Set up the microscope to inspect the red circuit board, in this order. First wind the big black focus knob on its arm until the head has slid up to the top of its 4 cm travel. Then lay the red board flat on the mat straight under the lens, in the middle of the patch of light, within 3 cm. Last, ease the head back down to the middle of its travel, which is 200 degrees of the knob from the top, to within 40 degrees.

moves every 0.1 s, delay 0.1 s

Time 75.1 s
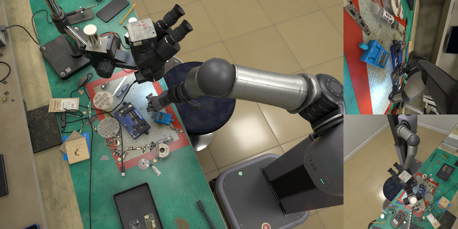C567 R484743370461577551420500440018t514515592i515553593m506537554r491536548e527641335

R493529529500512500500
R495521515500506500500
R497514507
Rt499502498i501494497
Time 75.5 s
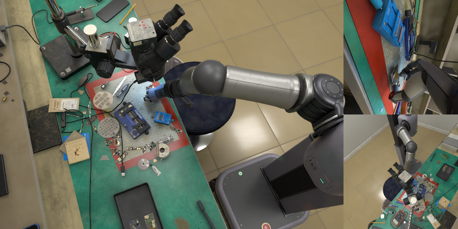C567 R481754383471577557411500455018t514515592i514554593m506537553r491536547e526652340

Rt499500498i501495498
R501500499m500500502r500499501
Rr500499502
Rm500500502
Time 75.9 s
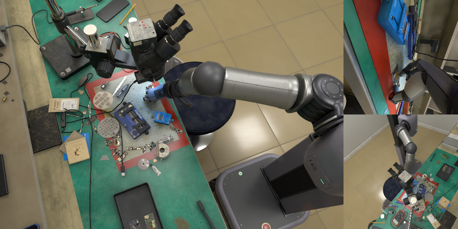C567 R481755384471577557411500455018t513515591i515553593m506537553r491536547e526654341

Ri501495497
Rt500501500i501497499
R501499499t500501500i500500501m500500499r500500499
Rt500499500i500502500
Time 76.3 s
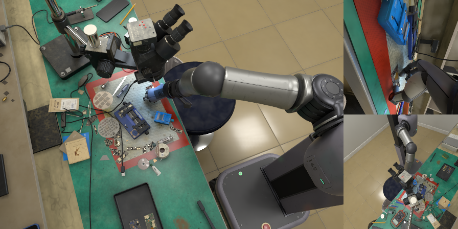C567 R481755384471577557411500455018t513514591i515553592m506537555r491535549e526654341

R501498499t500497500i499503500
R501496499t499495500i499505500
R501492499t499493503i498512499m500500502r500499502
R502486494501501500500t499490509i498520506m500500505r500499504
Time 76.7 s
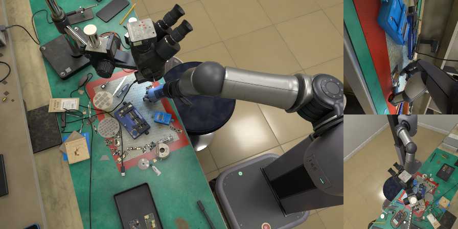C567 R481755383471577557411500455024t513511591i514557593m506537554r491535548e526653341

R503479487502501499500t501486512i499523512m500500505r500499505
R501472474503503497500t500484509i500519511m500500505r500499505
R497465460505505494500t502490505
R491460451507508490500t500498501m500500502
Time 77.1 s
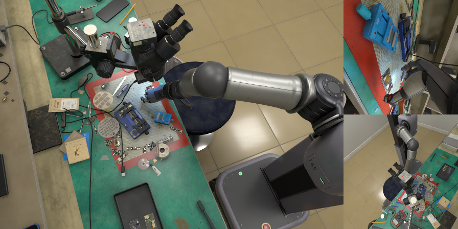C567 R482748379474576559410503457055t513494604i512584604m506537560r491534554e526647337

R485459449508511487500t500502501r500500501
R478461455507514486500m500500501
R473464463506519487500
R468467472505524491500
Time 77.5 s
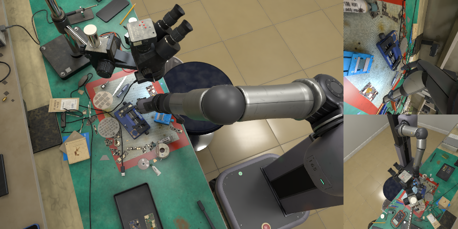C567 R477735363493573568407519470054t513494605i513585605m506537562r491534555e530636315

R464469479505528497500
R462470484506531505500
R462471487508532513500
R465473490511530520500
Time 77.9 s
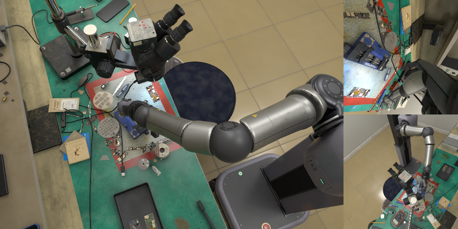C567 R465724357517569570402522503054t513494605i513585605m506537562r491534555e534645297

R470475493514527526500
R475476496516523531500
R480476498517519535500
R484477500518514538500
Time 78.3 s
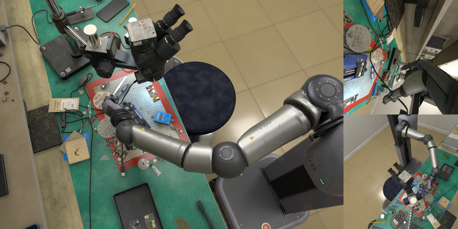C567 R455716355520564574406490534054t513494605i513585605m506537562r491534555e536666292

R488477501520510540500
R492477503520505541500
R496477504520501542500
R500478506520497542500
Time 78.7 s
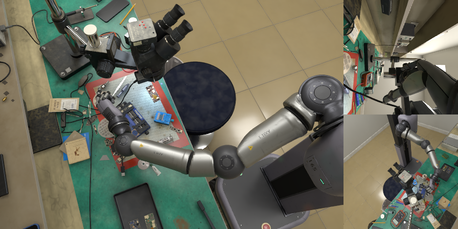C567 R450709356503552585426444537054t513494605i513585605m506537562r491534555e539681295

R503478509519494542500
R505479513518491541500
R507480516517488539500
R508483515514488534500
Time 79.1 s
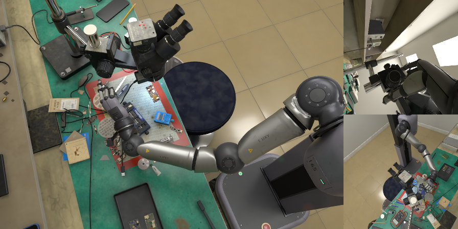C567 R450702359477528593460410517054t513494605i513585605m506537562r491534555e543695301

R508487512511489527500
R506490508507491519500
hold
hold
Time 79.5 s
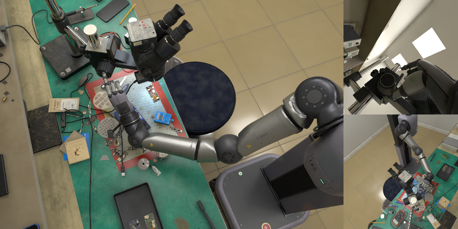C567 R451697363460508591487401503054t513494605i513585605m506537562r491534555e545703309

hold
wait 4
Rt500499500
Rt500498499i500502499
Rt500497499i500503499
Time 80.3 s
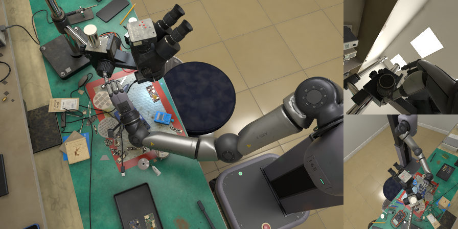C567 R451697363459506591489401502055t513494605i513585605m506537562r491534555e546703311

Rt500497499i500504499
Rt500497499
hold
hold
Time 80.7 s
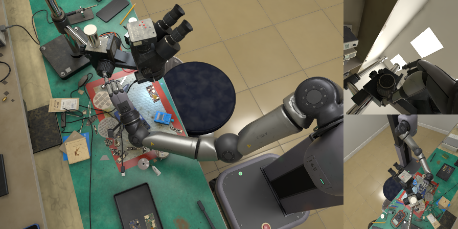C567 R451697363459506591489401502060t513490603i513589604m506537562r491534555e546703311

hold
R499499504t500509501i500496501
R497499510t500517502i500488502
R494500518t500516501
R492501522t500512500i500487500
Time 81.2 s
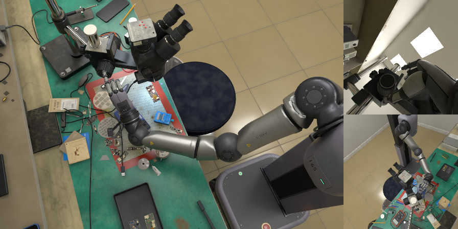C567 R451697365459506591489401502051t513497604i513584605m506537562r491534555e545703312

R492500522t500511500i500489500
R493499518i500489500
R496499510t500502500i500492500
Rt500510499i500494500r500500499
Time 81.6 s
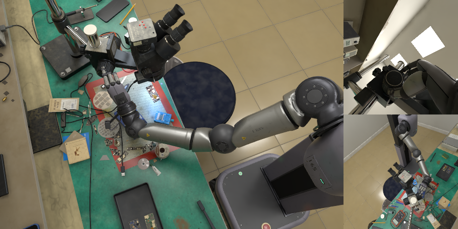C567 R448697372459506591489401502031t513510605i513569606m506537562r491534555e541701318

Rt502523496i502483498m500500497r500500498
Rt503535491i503473493r500500497
hold
R501498501501501500500t503535490i503470492m500500497r500500498
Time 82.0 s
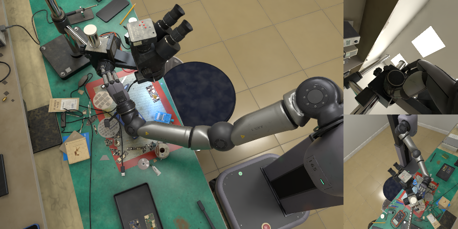C567 R447698372459506591489401502029t512511604i513567606m506537560r491534554e541700319

R500498501500503494500r500500498
R499497501500507486500m500500497r500500498
R498496501500512473500m500500497r500500498
R497496501501515463500
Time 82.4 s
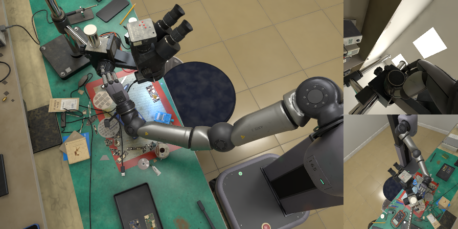C567 R447698372462509592483401502028t512511605i512567605m506537557r491534551e541700318

R497496501502517454500t503534490i504471492m500500498r500501498
R497497501503516450500
R497499501504514447500t502533491i504472493m500501498r500501498
R497500501506512446500
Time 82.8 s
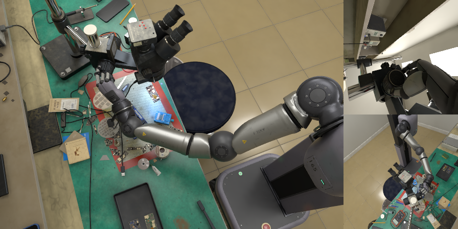C567 R447697372486519597442419508028t514511605i512567605m506537554r491534549e539694309

R498501501507509445500
R499502501507507444500t500531491i504472493r500501499
R500502501507504444500
R500502501507502444500
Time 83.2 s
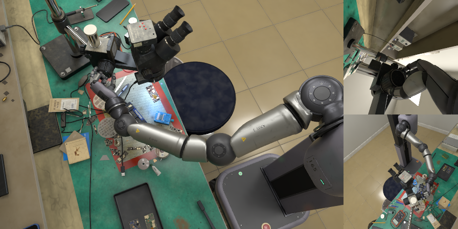C567 R446697372509513599407467513029t514512605i512568605m506538553r491535547e535683304

R501502501507499444500t500532491i504469492
R502502501507496444500
R503502501507494445500
R504502501506491445500
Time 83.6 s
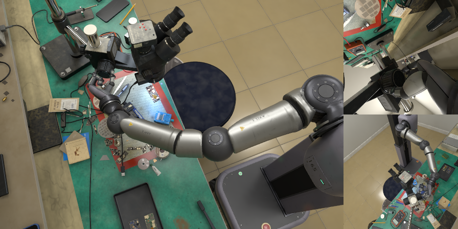C567 R446697373513497599405528514028t513513604i511569605m506538553r491536547e531670305

R505501501505489445500
R506500501504487445500
R506499501503484446500
R507498501501481447500e496469513
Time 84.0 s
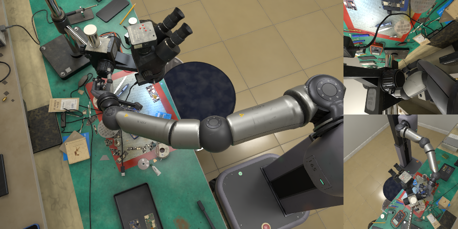C567 R446697373496486599437578508028t511513604i511569605m506538553r491536547e528660308

R507497501498479448500
R507496501496477449500
R507496501493476451500
R506495502491476455500
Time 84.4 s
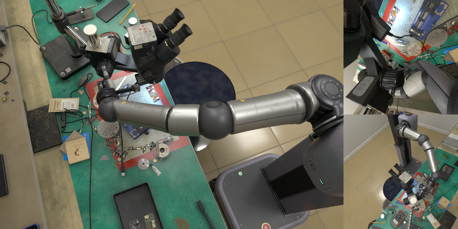C567 R446697373469497595491600500028t511513604i511569605m506538553r491536547e527649313

R505495501491479463500
R505495501492484472500
R504497501495490483500
R504498500497495491500
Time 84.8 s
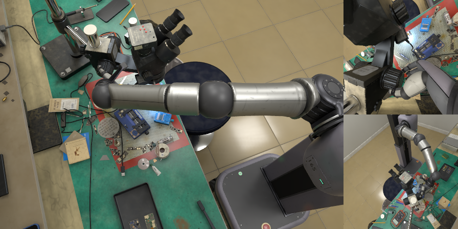C567 R447697373451524584536593494028t511513604i511568605m506538553r491536547e527643323

hold
hold
hold
Rt502524494i504476495
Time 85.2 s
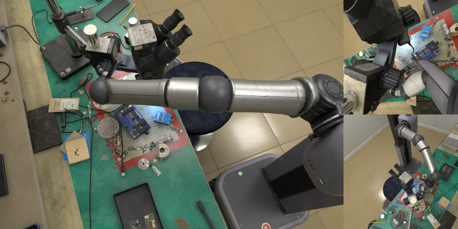C567 R447697373450530581543590493029t511512604i511569605m506538553r491536547e526643325

R503499498t501508499i502492499
Rt500499500i500501500
R503499497t500498500i500502500
R503499496t500497500i499503500
R502498495t501497500i500504500
R505496490t501487499i500511500m500499504r500499504
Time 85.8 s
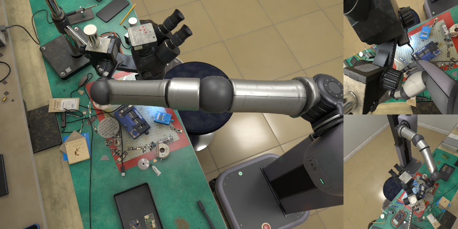C567 R447697373450530581543590493034t511509604i511572605m506538553r491536547e526643325

R510493483t501484500i501513500m500498506r500498505
R516488470t501488500m500498506r500498506
R520483457t501495500i501503500m500500505r500499505
R521479447i501500500m500500504
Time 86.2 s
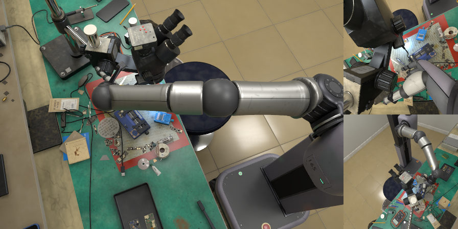C567 R450695366450530581543590493054t512494604i511585605m506536559r491534552e528639320

R519478444
R516480450i501500500r500500501
R512484460
R507490475
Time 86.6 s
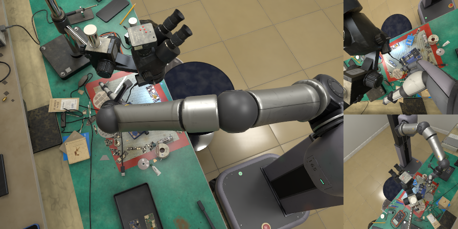C567 R456688349450530581543590494053t512494604i512582606m506536562r491534555e534630309

R504495487
hold
hold
hold
